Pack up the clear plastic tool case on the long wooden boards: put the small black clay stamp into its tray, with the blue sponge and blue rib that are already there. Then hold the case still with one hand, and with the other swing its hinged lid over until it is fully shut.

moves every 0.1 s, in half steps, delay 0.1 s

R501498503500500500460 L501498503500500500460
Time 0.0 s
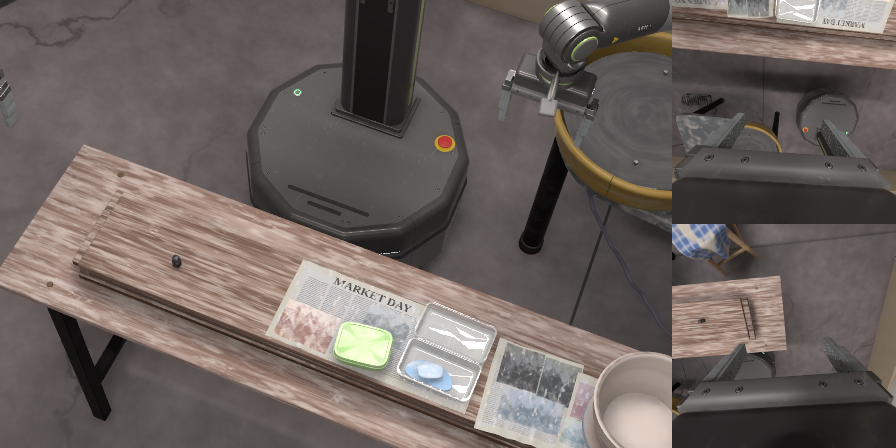C558 R373834513500600500408500539110e406803574 L590828504500600500408500539110e651786543

R506502501498496499460 L499500497499504502460
R515506496495490497460 L495506487498512504460
R527512491491482496460 L490512475498520504500
R537516485487474496460 L485516466497526505500
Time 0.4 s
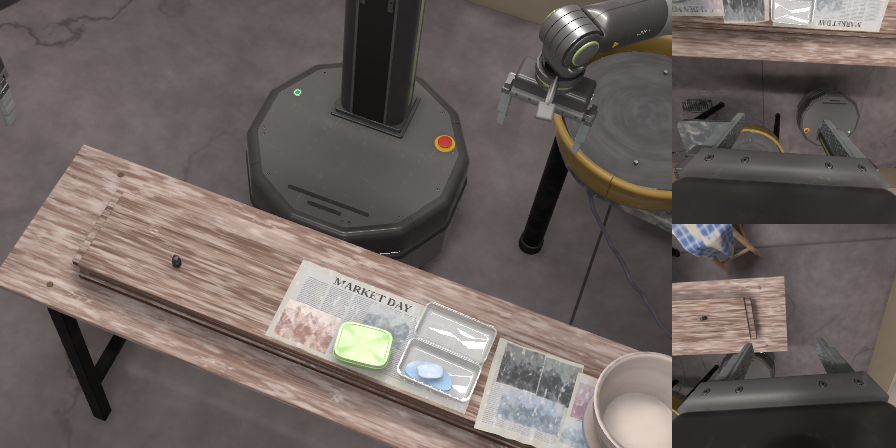C558 R377835512502600497405503531074e407806575 L589830501498600500412498547102e649792542

R542518483485470495462 L483518458496530507460
R544518484484470492500 L483518458496532507460
R545518486484470492500 L483518458496532507460
R545518486483470494500 L483518458495532506471
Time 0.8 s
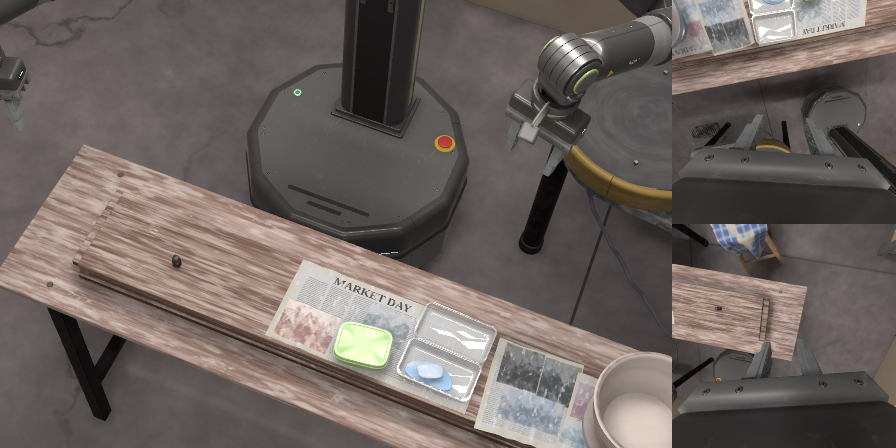C558 R386840508509599486401510508036e409812578 L585834491492600499425494566044e641804538

R544518484483470494500 L483518458495532506500
R544518484486470493500 L481518457496532507500
R544518484486470493500 L481518457496532507500
R546518485484470492500 L483518458495532506500
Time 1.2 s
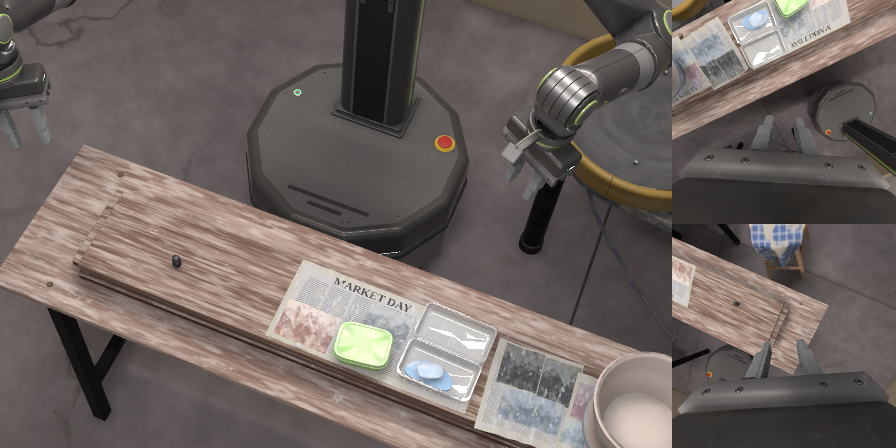C558 R396844504518596478402514484036e412817580 L581839481486599500444492583029e632813534

R545518486483470494500 L483518458495532506500
R545516486483470494500 L483518458496532507500
R546518485486468493500 L483518458496532507500
R546518485486468493500 L481518457496532509500
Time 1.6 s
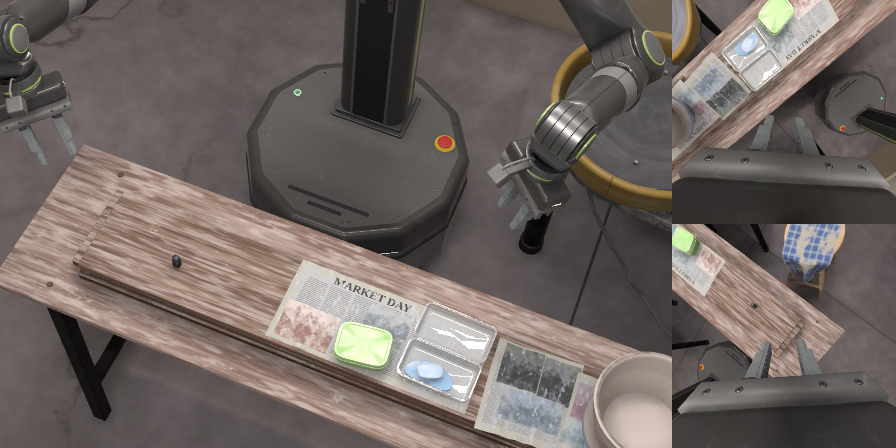C558 R406848500528592472410515459036e416821580 L578843471481598502467492594029e623817529

R546516485483470494500 L481518457496532509500
R545516486483470494500 L483516458495532506500
R544516488486470493500 L483516458495532506500
R546518489486470493500 L483518458496532507500
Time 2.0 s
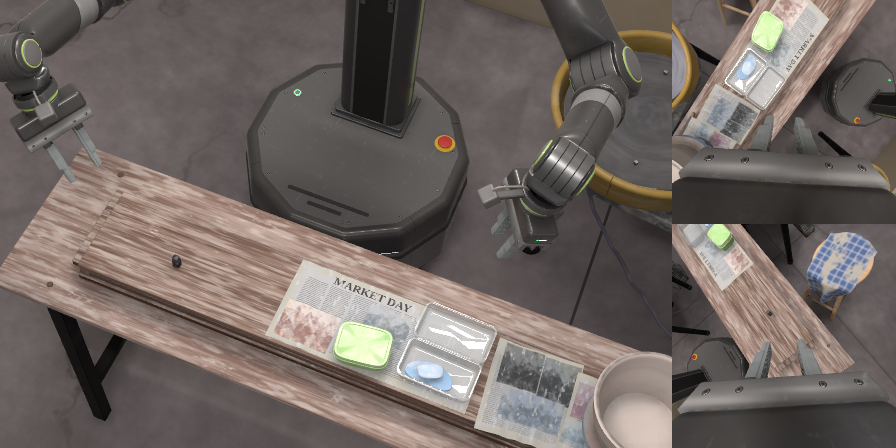C558 R416852496540587469423513438036e420824579 L574848461475597505492493599029e614819523

R546518487483470494500 L483518458496532507500
R545516486483470494500 L483516458495532506500
R544516488486470493500 L482516460495532506500
R546516489486470493500 L482518460495532506500
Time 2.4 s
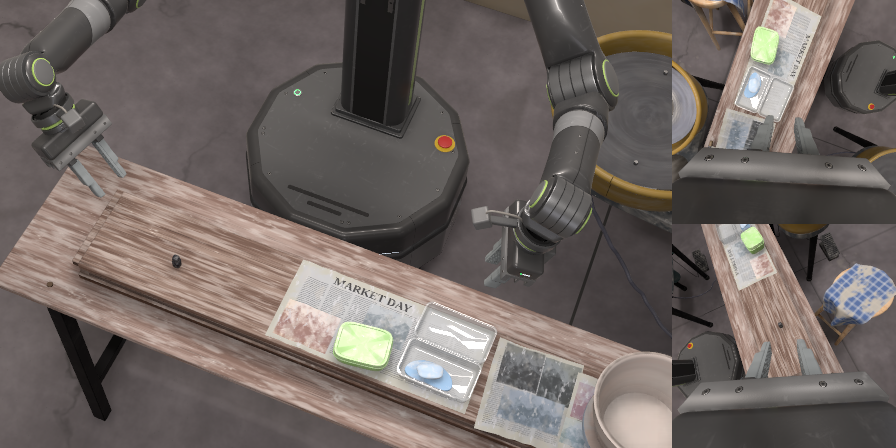C558 R426857493551581470440508420036e424825577 L570852451471595509517495598029e604817516

R543516490485472495500 L484518461495530506500
R540514491485472495500 L485514463496530507500
R533510492487476494500 L487510471497524505500
R522506495493484496500 L491508482496516503500
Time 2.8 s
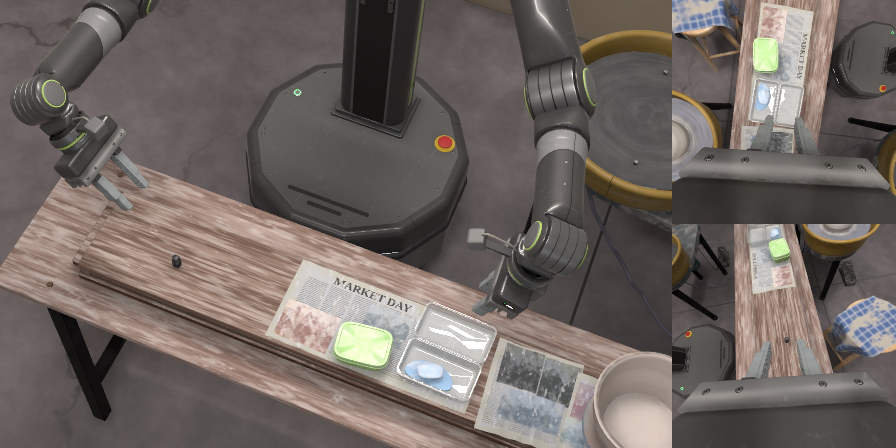C558 R435860490561575473458502409036e428825573 L567856443469594514538499592029e594810508

R513502500496492498500 L495502491497510501500
L498498499
hold
hold
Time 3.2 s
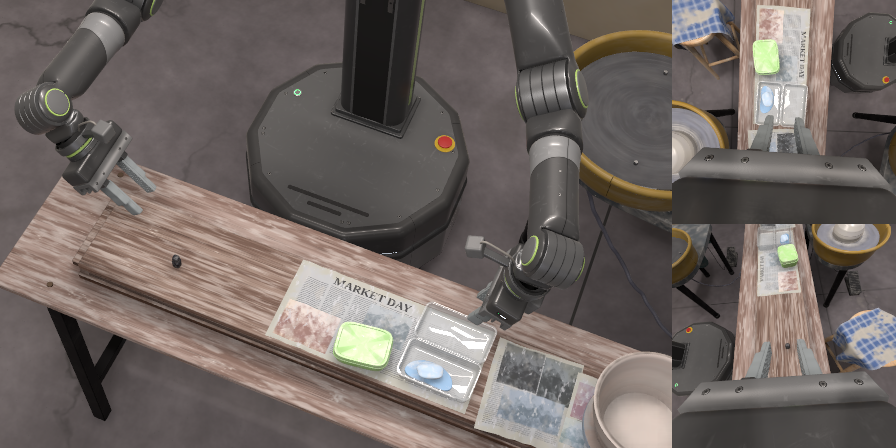C558 R437861489562574475462501408036e429824572 L566857441469594515542500591029e592809506

hold
hold
L498496504
R499498506 L498494508
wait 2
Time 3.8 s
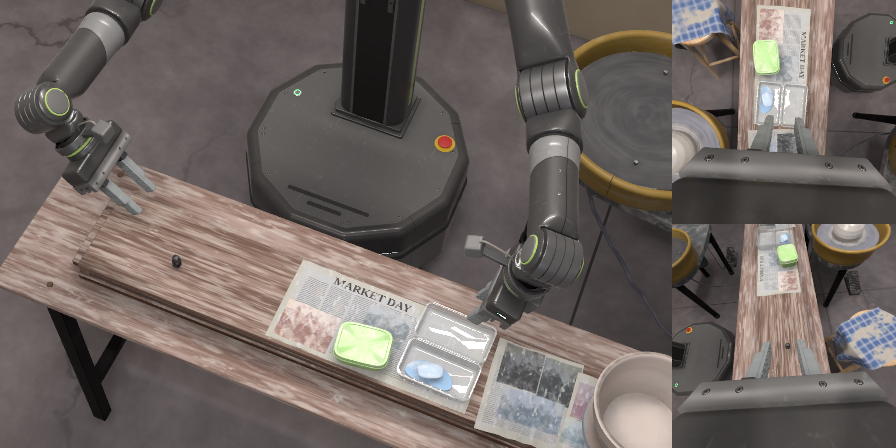C558 R437861490562574475461501408036e429825573 L566857442469594515542500591029e592809507

hold
hold
R498504504e498502495 L498504504e493502496
R498516504e500514496 L498516504e493516496
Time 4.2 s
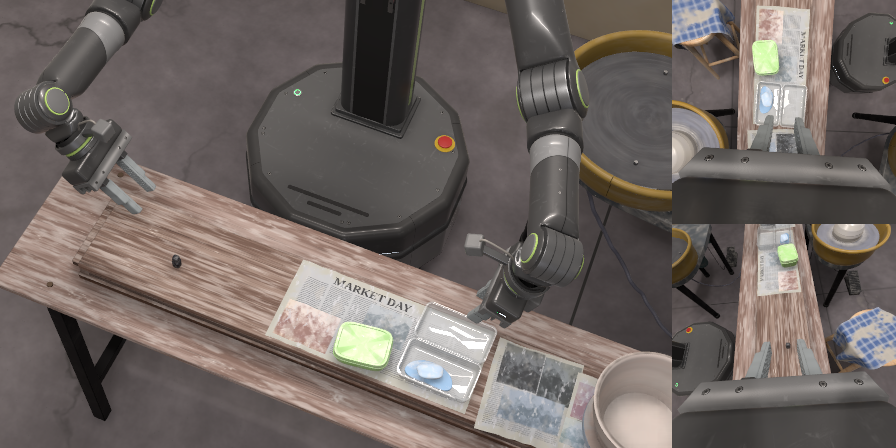C558 R437861490562574474461500408036e429825573 L566857442469594515542500591029e592810507

R501532503e500528496 L498530504e493530496
R501544503e501536494 L498542504e493538496
R499552502e501538494 L500552504e491540496
R499550502e501538494 L500550504e491540496
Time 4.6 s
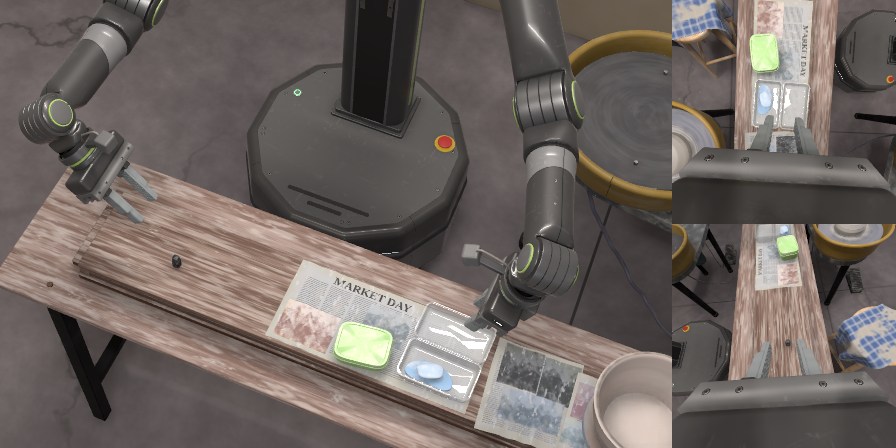C558 R436871490562574475461501408036e429834573 L566867442469594515542500591029e592819507

R501544503e500538496 L498542504e493538496
R500538504e500538496 L498538504e493538496
R498538504e500536496 L500538504e493538496
R499538502e500536496 L500538504e494536495
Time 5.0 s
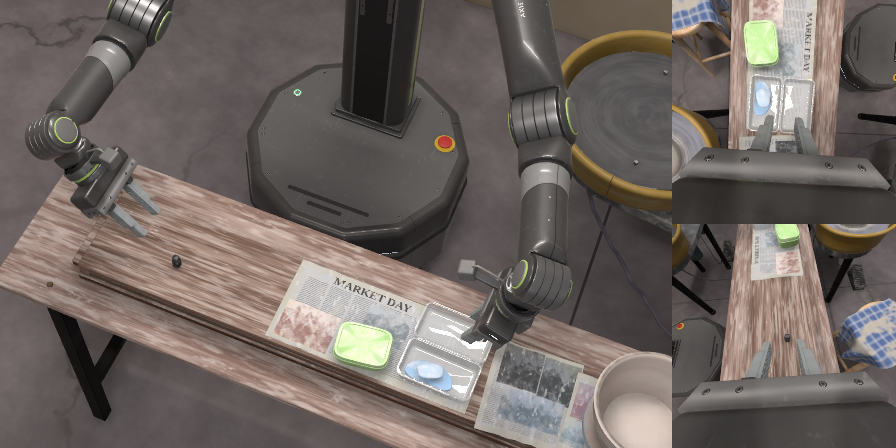C558 R437881490562574475461501408036e429843573 L566877442469594515542500591029e592828507

R499540502e501536494 L499540502e493536496
R501540503e500538496 L499540502e494536495
R501534503e500538496 L498532504e496536496
R501520503e498528495 L500518504e497528496
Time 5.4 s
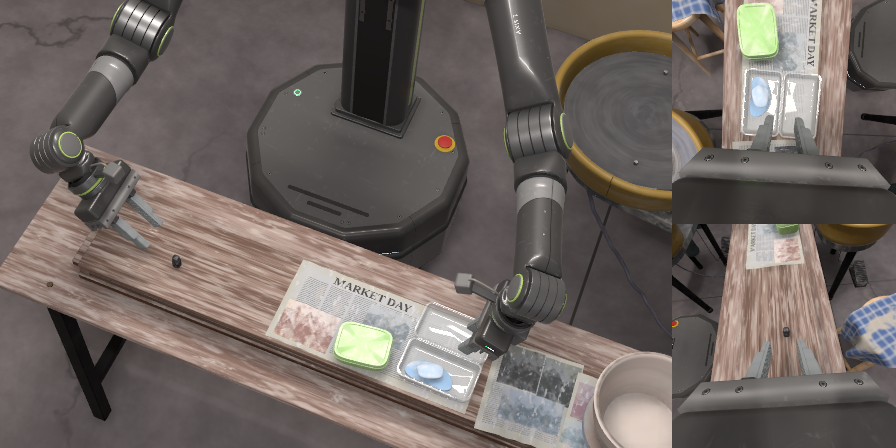C558 R437890490562574475461501408036e429853573 L566886442469594515542500591029e592838507

hold
hold
hold
hold
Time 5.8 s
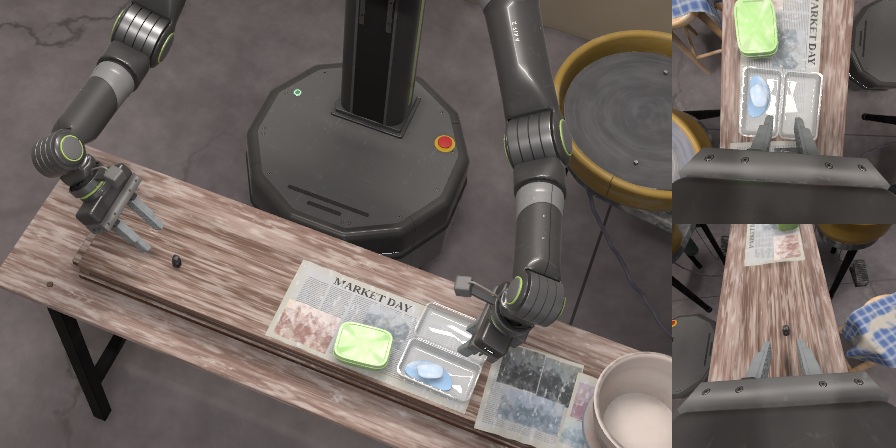C558 R437890490562574474461500408036e429854573 L566886442469594515542500591029e592839507

R514512494 L500516500
R527520486 L500530496
R530524484 L499534497500498500500
R529524486 L500532500
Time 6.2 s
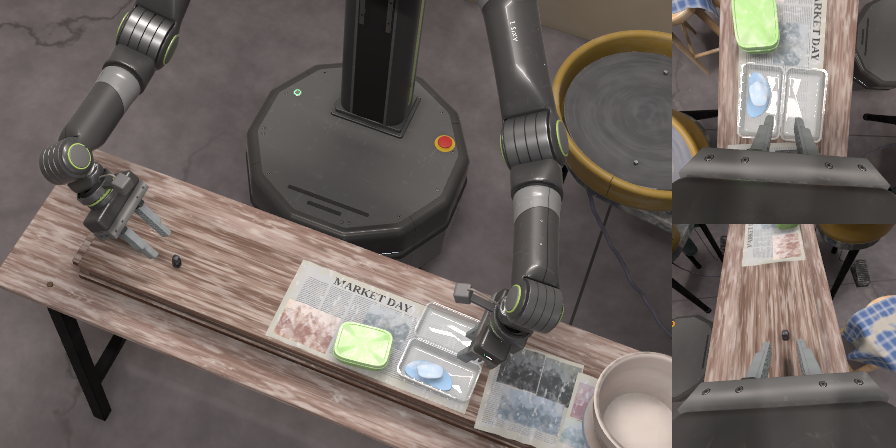C558 R441894487562574475462501408036e432854570 L566892441469594515542500591029e590839506

R525522490 L499530502
R521520493 L496526504
R518520495 L495522506
R515518496 L497518505
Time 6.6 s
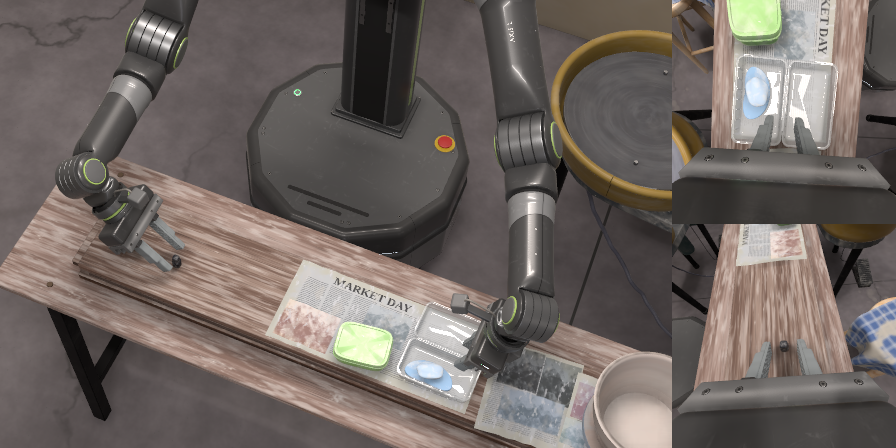C558 R446899485562574475461501408036e436854568 L566899441469594515541500591029e588839506

R509510500 L497510505
hold
hold
hold
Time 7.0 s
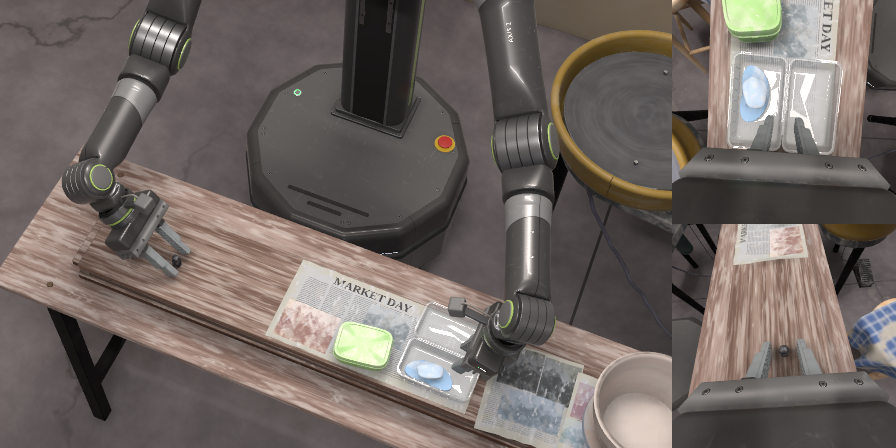C558 R447901484562574475461501408036e437855568 L565900441469594514541500591029e587840506

R499498502500500500464 L500496504500500500471
hold
hold
R500498504
hold
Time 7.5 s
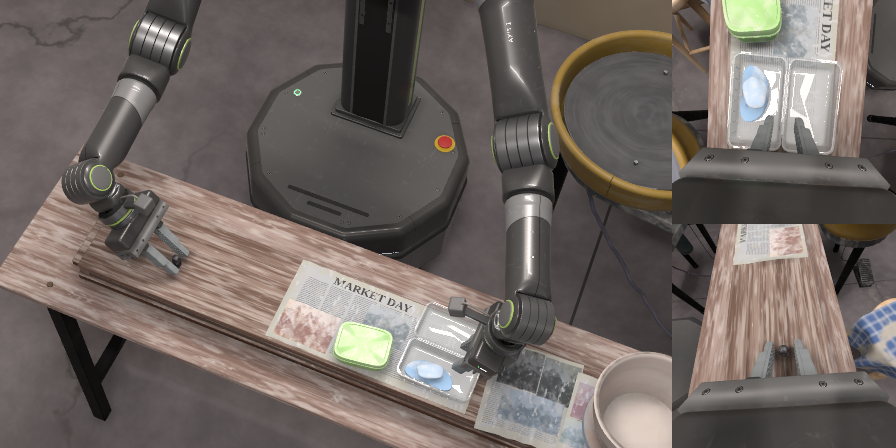C558 R447901484562574475461501408014e437854568 L565900441469594515541500591017e587839506

L500498504
hold
hold
hold
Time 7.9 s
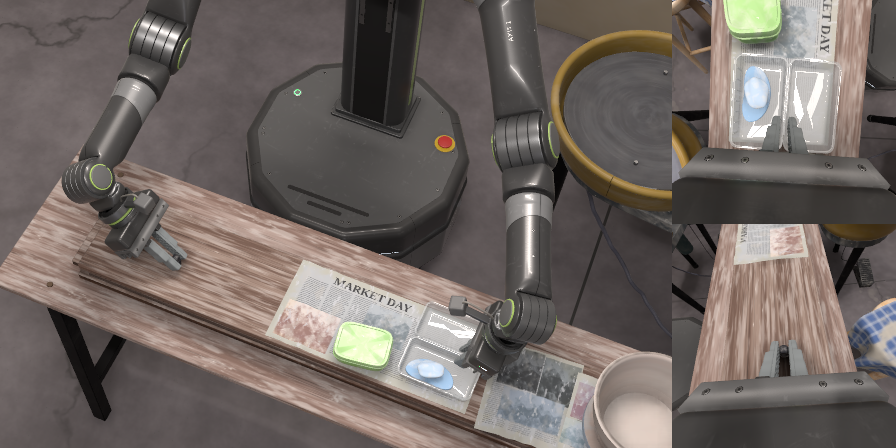C558 R447901484562574475461501408013e437854568 L565900441469594515541500591010e587839506

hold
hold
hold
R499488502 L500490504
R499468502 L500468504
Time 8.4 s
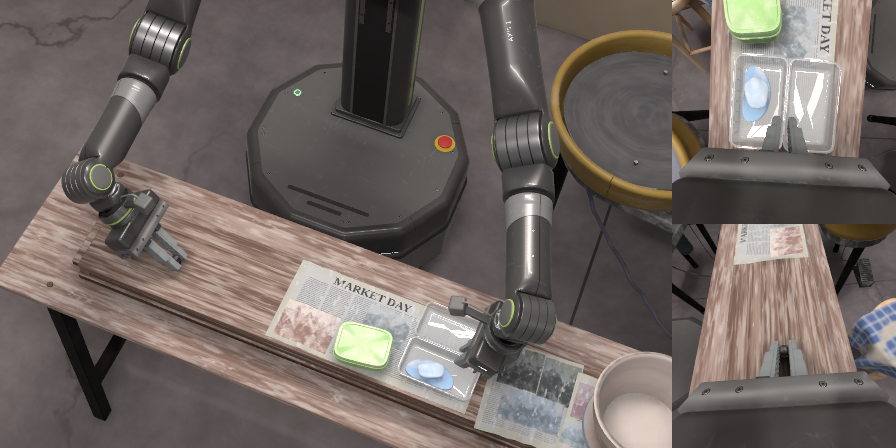C558 R447900484562574475461501408013e437854568 L565899441469594515541500591010e587839506

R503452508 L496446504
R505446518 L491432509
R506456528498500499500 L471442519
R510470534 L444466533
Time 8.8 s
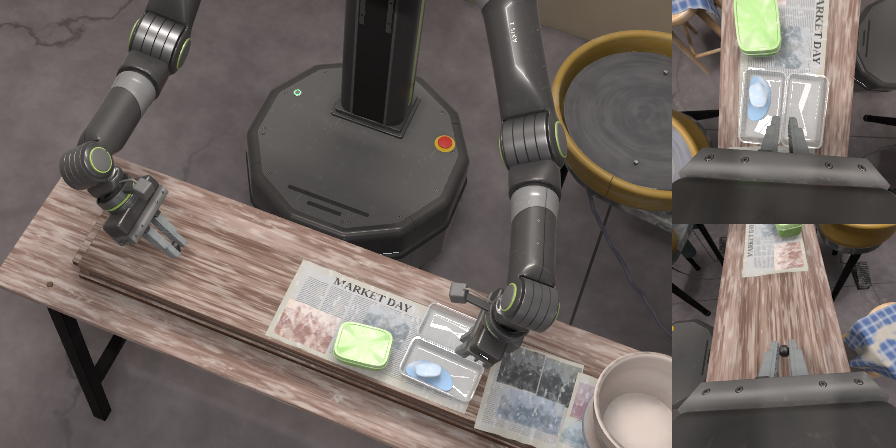C558 R448890487561574474461500408014e436857571 L563887442469594514541500591001e591841507

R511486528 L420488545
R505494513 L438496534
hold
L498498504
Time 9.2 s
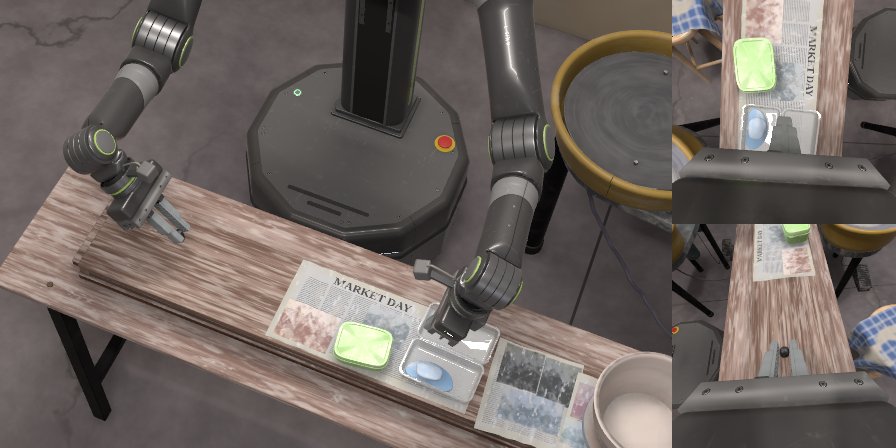C558 R449888490562574474461500408014e437860574 L551886448469594514541500591000e587847511

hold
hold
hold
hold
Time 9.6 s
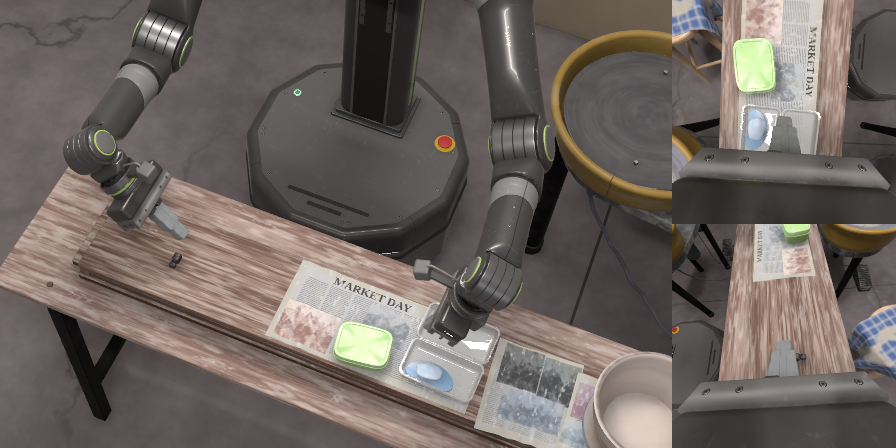C558 R449888490562574474461500408000e437860574 L551886448469594515541500591000e587846511

hold
R501498503500500500540 L499498502500500500529
R501498503500500500540
R499498502500500500540
R498498504500500500540
R498498504500500500540
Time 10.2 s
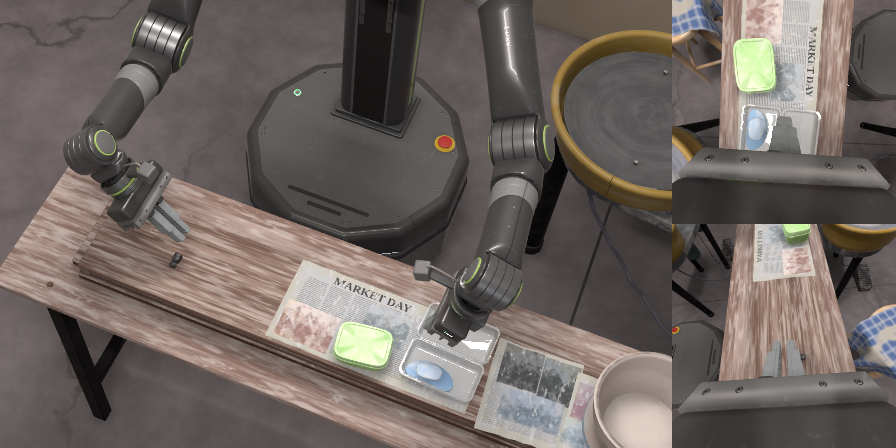C558 R449888490562574474461500408022e437860574 L551886448469594515541499591011e587846510

hold
hold
hold
R499500502 L501498503
R487508494500502500500 L516504495
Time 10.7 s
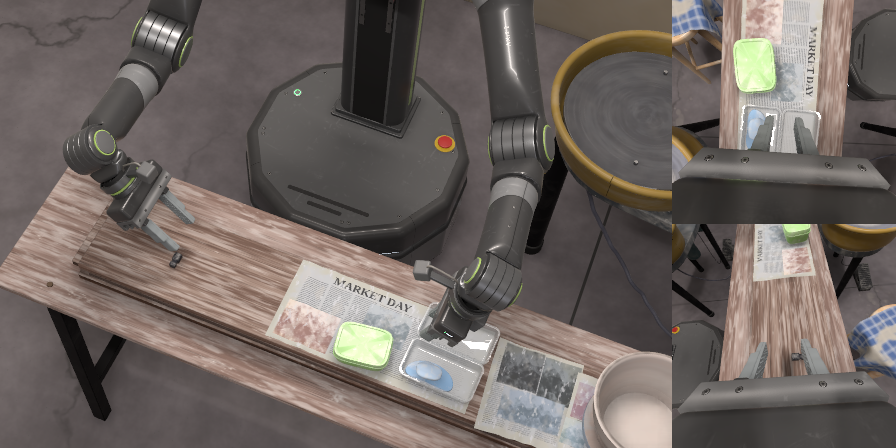C558 R449888490562574474461500408048e436860574 L551886448469594515541499591029e587846510

R475520483500504500500 L537510485
R478528482498504499500 L549516477
R489530486499504502500 L553518475498502499500
R497530492499502502500 L546520478
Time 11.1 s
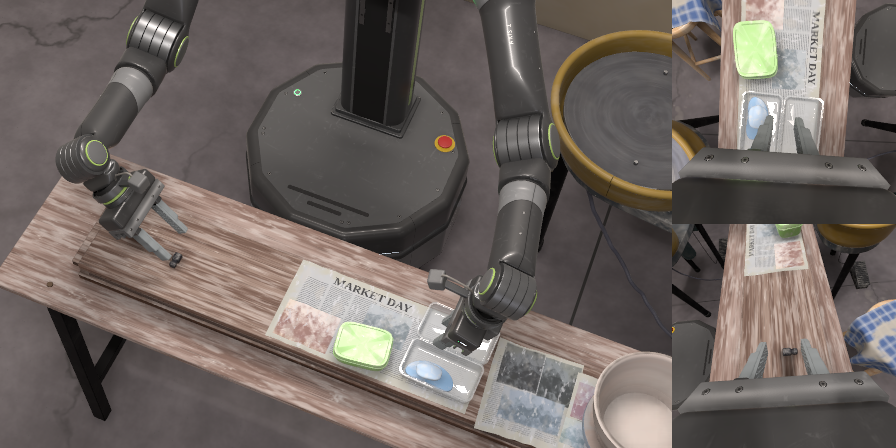C558 R445893487562574473459500409048e435857571 L559889444469594515542499591029e589842508

R506528496 L537522485
R510526498 L521528493
R510522498 L508528497
R504514500 L501528503
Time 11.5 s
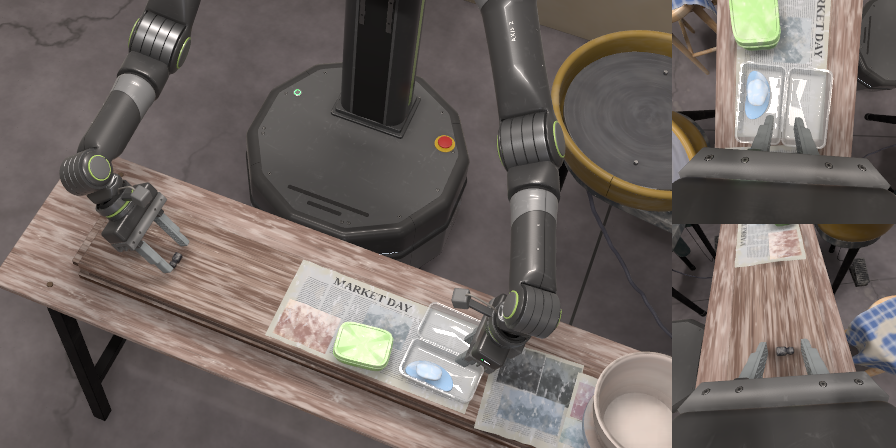C558 R447900485561574472459500409048e437857570 L566895440469594515542500591029e588838506

L498526504
L498514504
L498502504
hold
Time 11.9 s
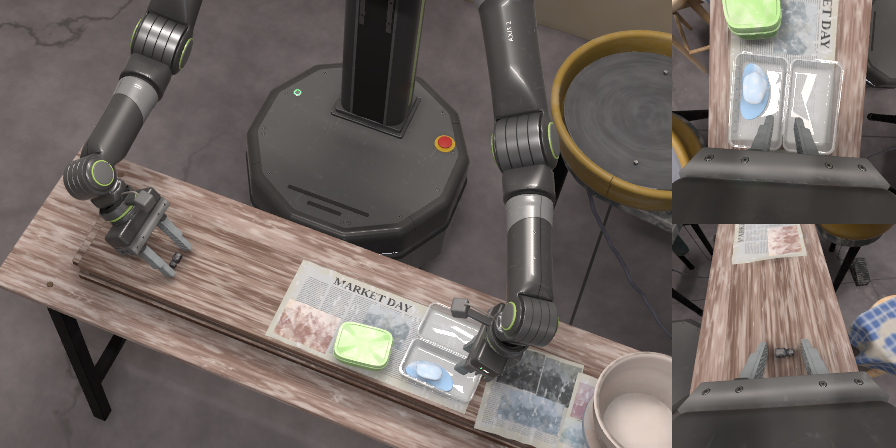C558 R447901485561574472459500409048e437857570 L566900440469594515542500591029e587838505

hold
R500498504500500500460 L499496506500500500471
R498498504500500500460
R499498502500500500460 L500496504
hold
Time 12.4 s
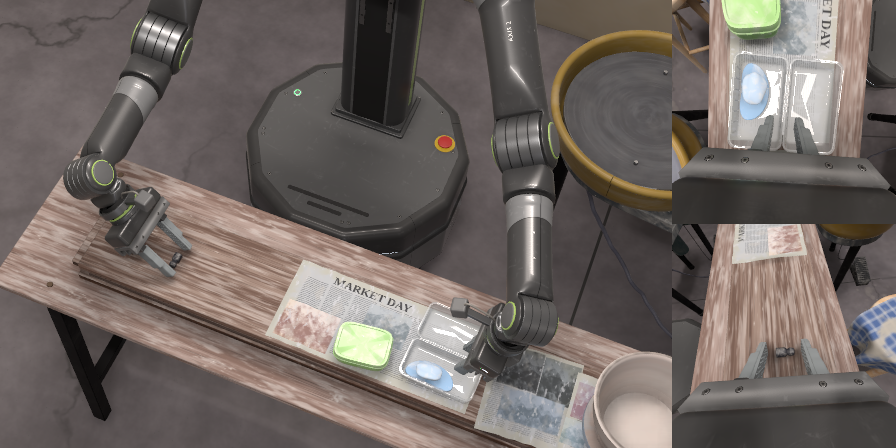C558 R447901485561574472459500409039e437857570 L566900440469594515542500591018e587838505

R501498503500500500461
hold
hold
hold
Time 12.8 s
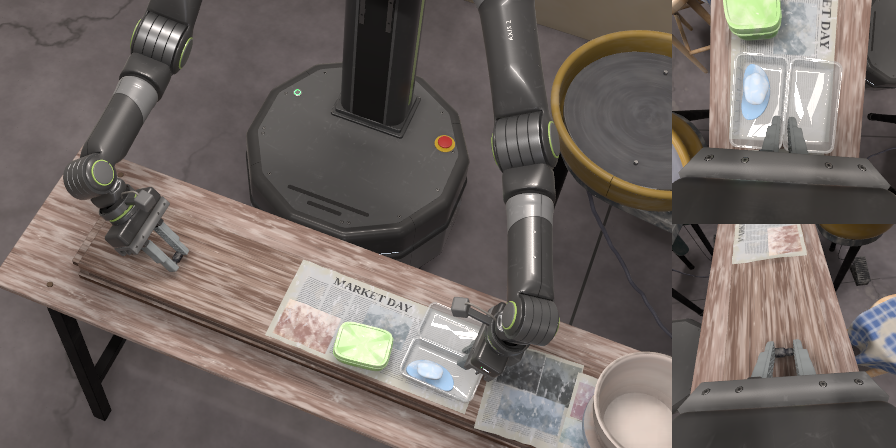C558 R447901485561574473459500409026e437857570 L566900440469594515542500591010e587838505

hold
hold
hold
hold
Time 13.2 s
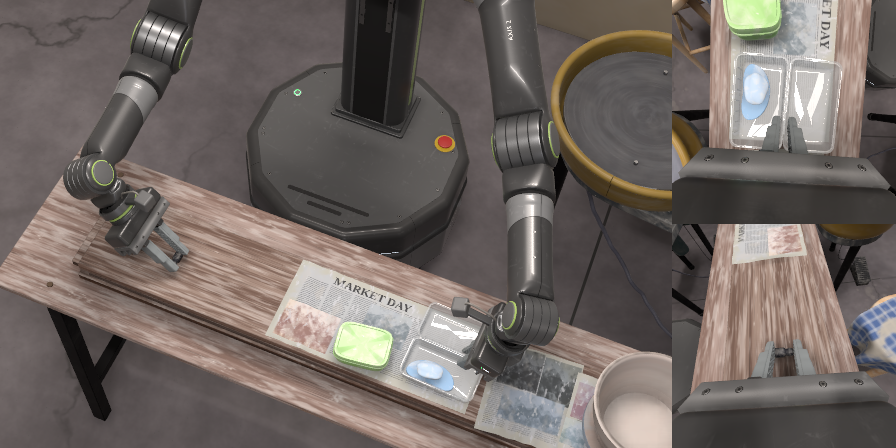C558 R447901485561574473459500409026e437857570 L566900440469594515542500591010e587838505

R499490502 L499492506
R499472502 L499470506
R500456504 L496446504
R502448510 L492432507
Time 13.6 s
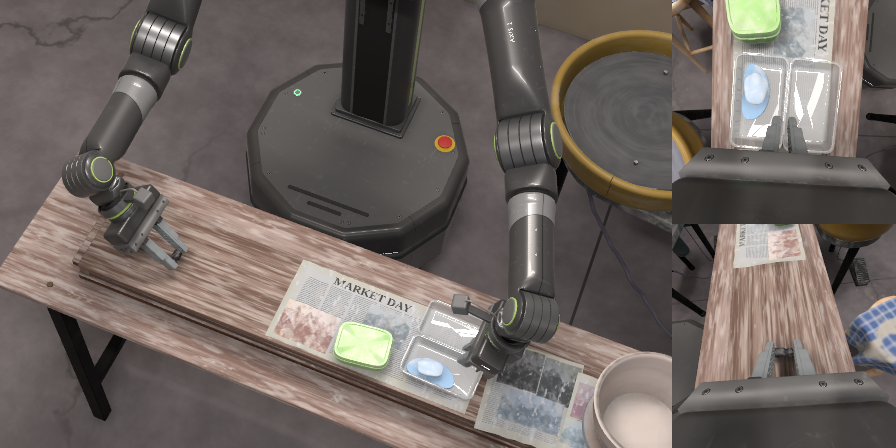C558 R447896485561575472459500409026e436857570 L566894440469594515542500591010e589839506

R506454514498498499500 L475440519
R510464521501496498500 L447464532
R510478521501494498500 L421486543
R504490511 L409496549500498500500
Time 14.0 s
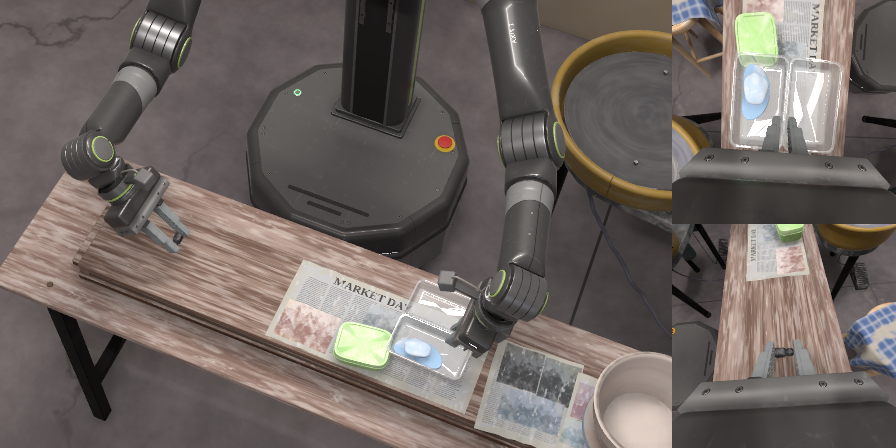C558 R449888488561574474461500408026e436858572 L556886446469594514542500591010e589844509

R500496504 L406498552
L406498552501498503500
R501498503 L406498552
L406498552
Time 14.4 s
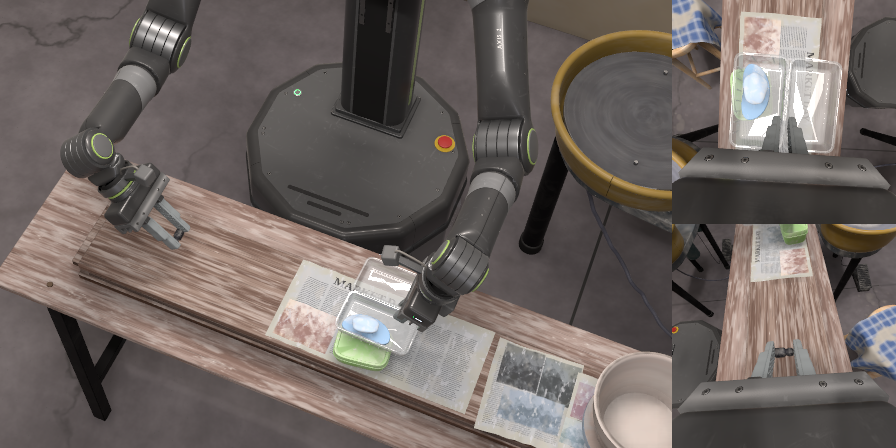C558 R449888489562574474462500408026e436858572 L535886457469594514541500591010e579854515

L407498552
L407498552500498500500
L406500552
L406504552
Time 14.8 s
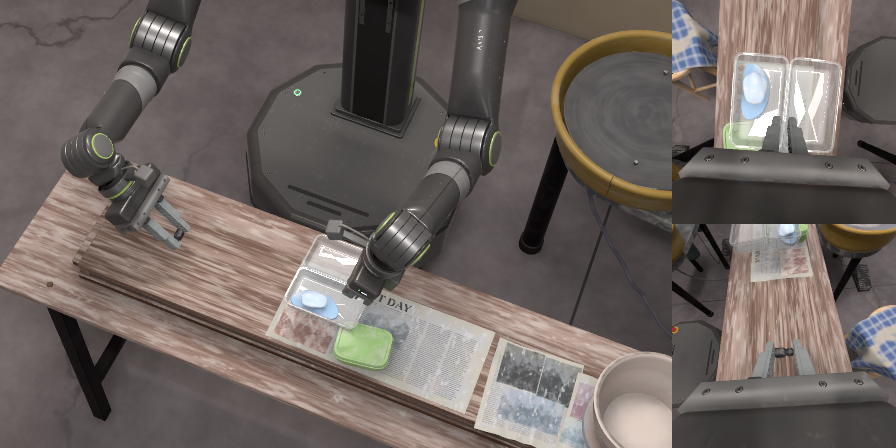C558 R449888489562574474462500408026e436858572 L514887468469594513540500592010e564859521

L408512551
L413522551
L416528548499498502500
L422530544
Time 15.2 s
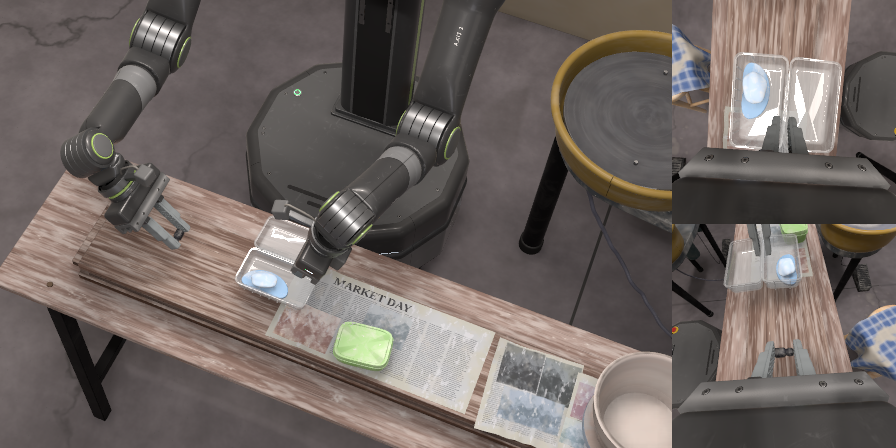C558 R449888489562574474462500408026e436858572 L494891478469594513539500592010e549863530

L432528538
L446524529
L462522519
L481522511
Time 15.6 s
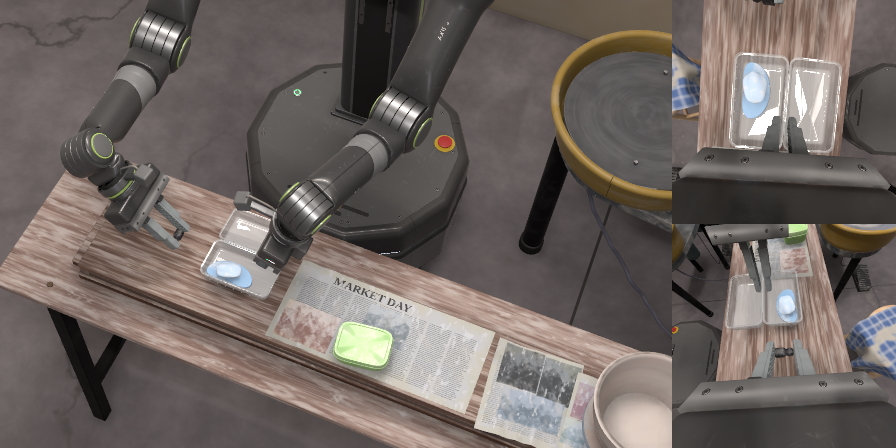C558 R449888489562574474462500408026e436858572 L481897485469594513539500592010e540863536

L496516504
L501506503
hold
hold
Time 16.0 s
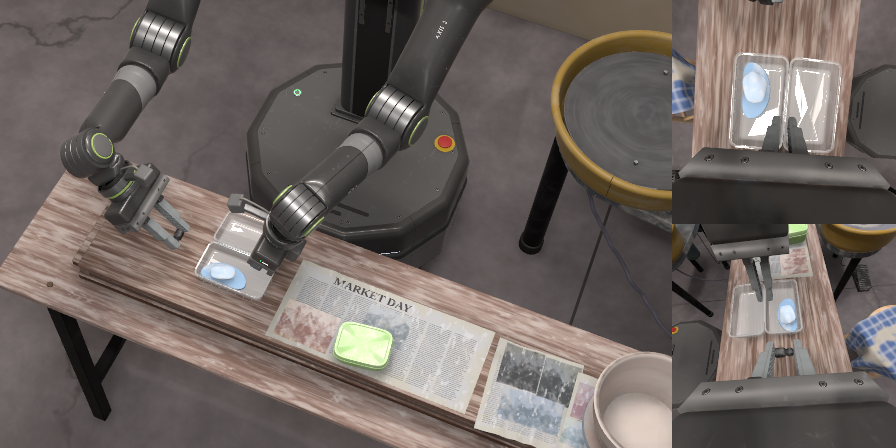C558 R449888489562574474462500408026e436858572 L481900485468594513539500592010e539863537

L502498501
hold
L503498499
R504498500 L504498497
hold
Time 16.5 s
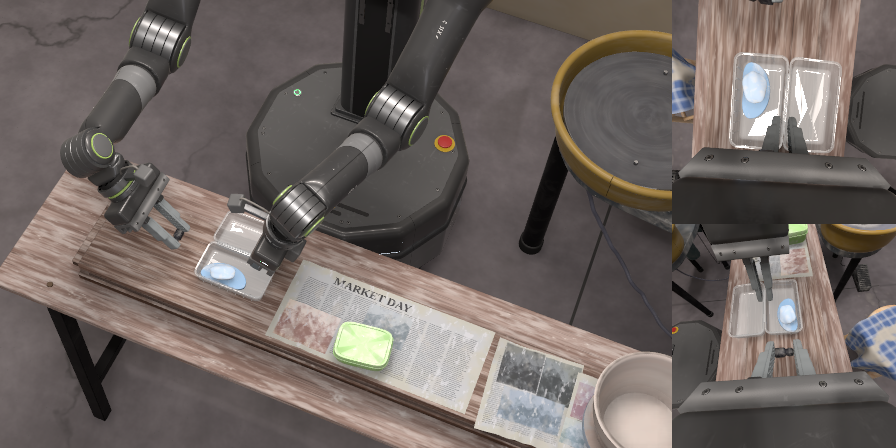C558 R449888489562574474462500408026e436858572 L481900485468594513539500592010e539863537

hold
hold
hold
hold
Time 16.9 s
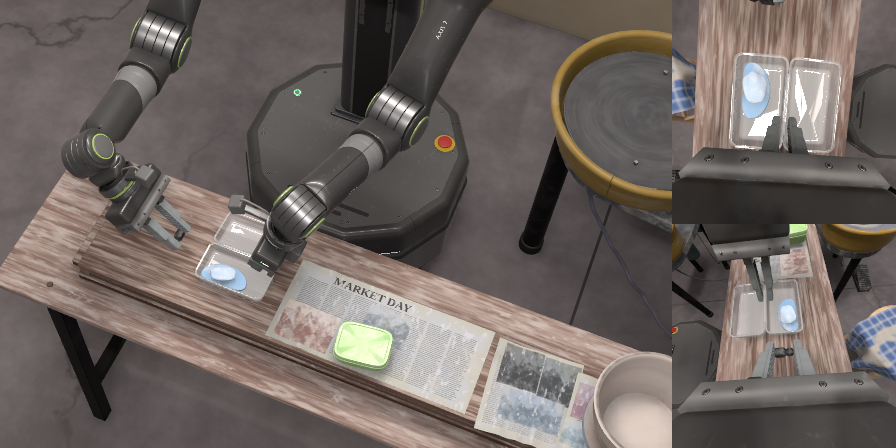C558 R449888489562574474462500408026e436858572 L481900484468594513539500592010e539863537

hold
hold
L502500501500500500510
L502500501500500500507
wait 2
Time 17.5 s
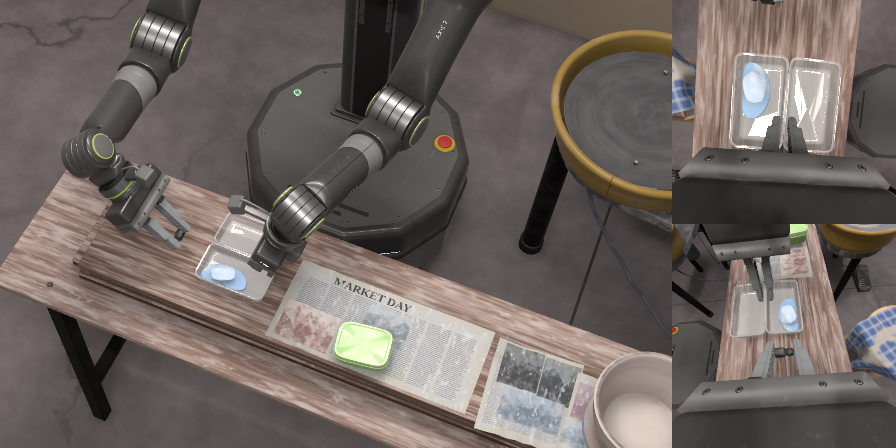C558 R449888489562574474462500408026e436858572 L481900484469594513539500592010e539863536

hold
hold
R510498498 L504490502
R526500493 L506474501
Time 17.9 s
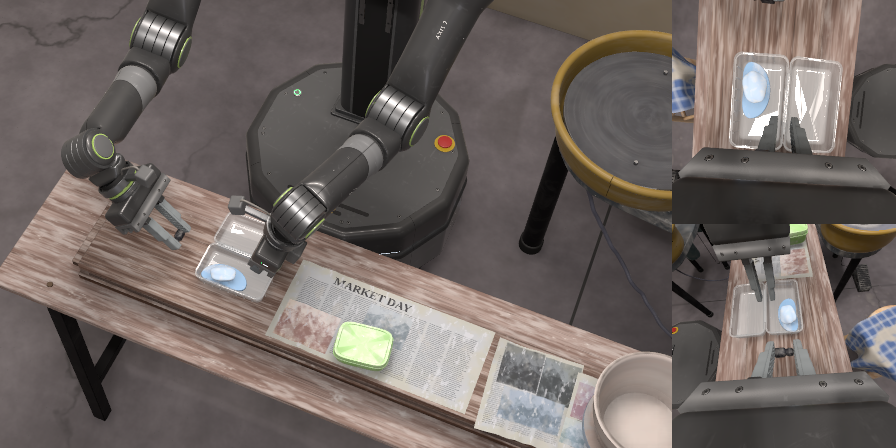C558 R449888489562574474462500408026e437858572 L481900484468594513539500592017e540863536

R540502486 L508464493503498504500
R549504482 L508464479507498508500
R552504481 L506472465511500514500
R553504479 L502480454514500520500
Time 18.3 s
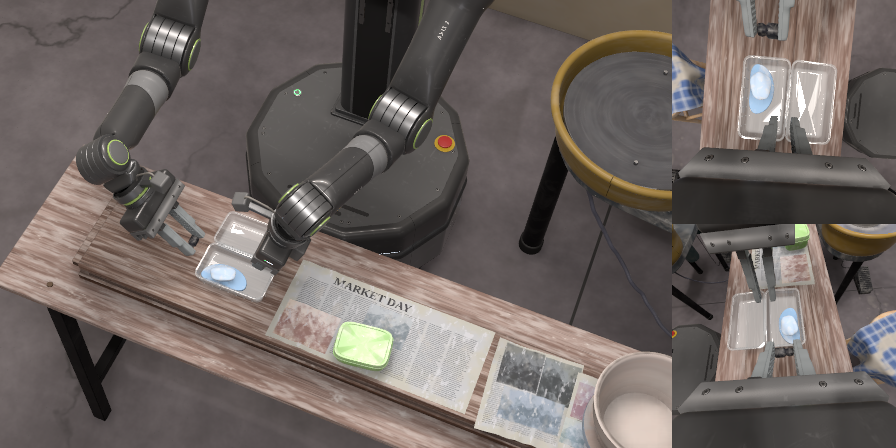C558 R458889485562574474462500408026e444858569 L482893481464592516538499592017e543860530

R553504479 L501482447517500524500
R549504482 L501480445517500524500
R544504484 L501482449515498523500
R537502487 L502484461511498519500
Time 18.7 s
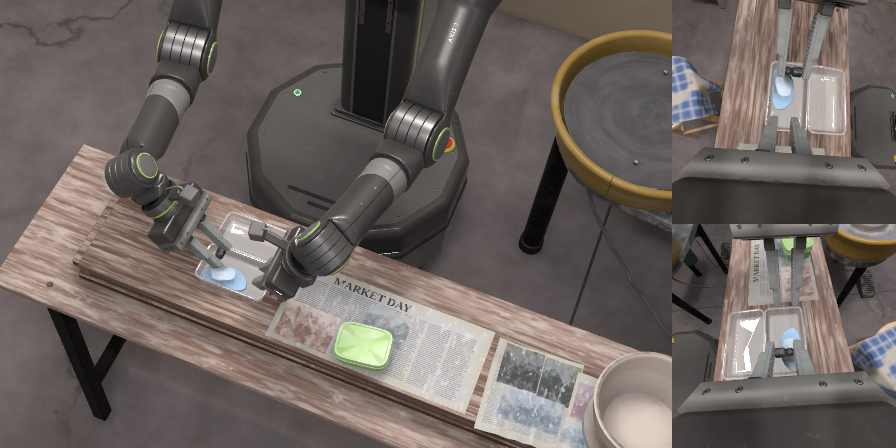C558 R469891480562574474462500408026e451857566 L482890469449582527539493592017e547849516

R526500493 L503488477507498512500
L502494492
hold
hold
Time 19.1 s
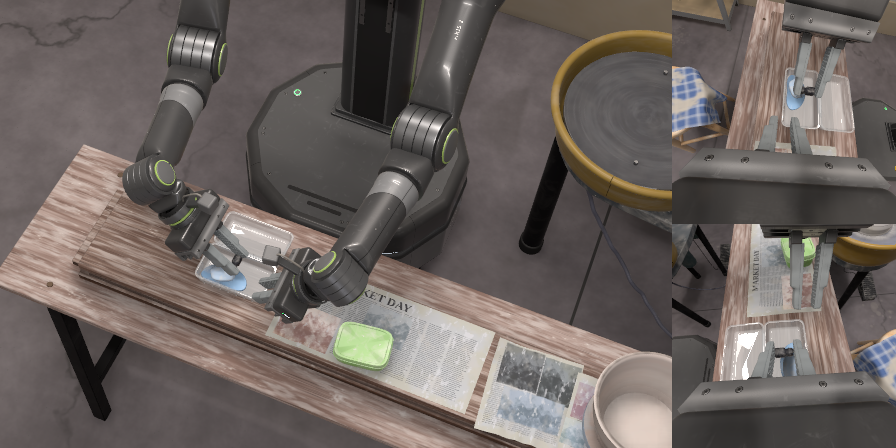C558 R474891478562574474462500408026e453857565 L483888464443576531538492592017e548845513

hold
hold
hold
L499498506
R498498504
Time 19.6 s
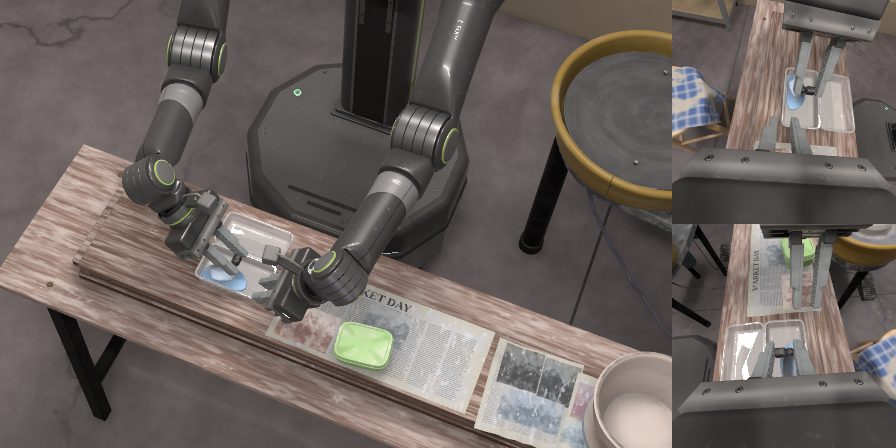C558 R473891478562574474462500408026e453857565 L482888464443576530538492592017e548845513

hold
hold
hold
hold
R515500496
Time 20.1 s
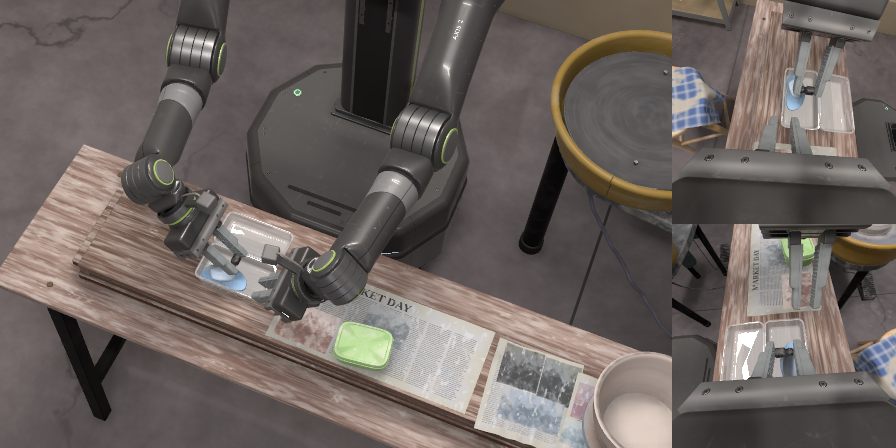C558 R473891479562574474462500408026e453857565 L482888465443576530538492592017e548845513

R529502490
R533506487
R529510490
R521516495
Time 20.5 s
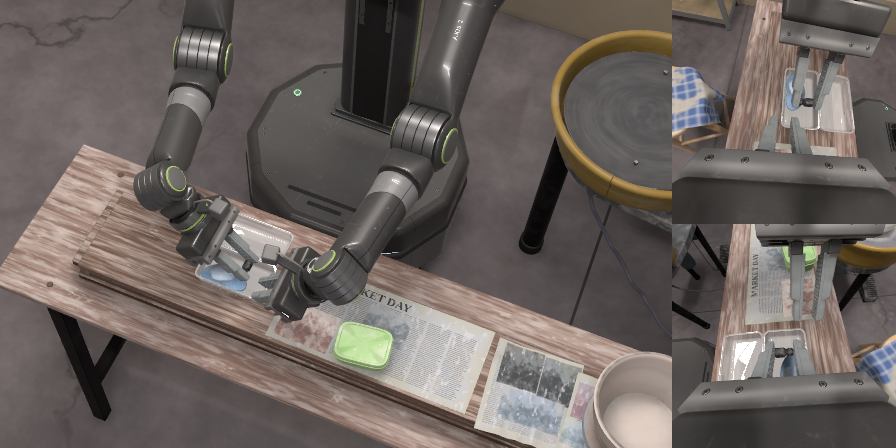C558 R479893476562574475462500408026e456856563 L482888465443576530538492592017e548845513

R513520497
R506522501
R503518504
R501514503
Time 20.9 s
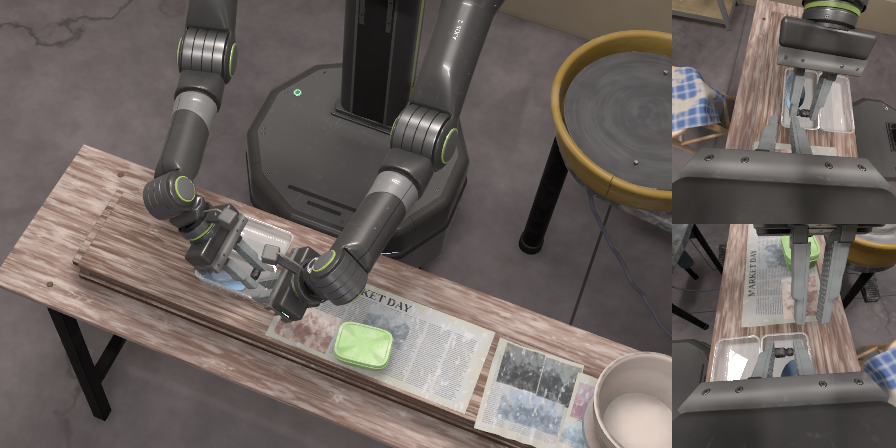C558 R481898475562574474462500408026e458855562 L482888465443576530538492592017e548845513

R499512502
hold
hold
hold
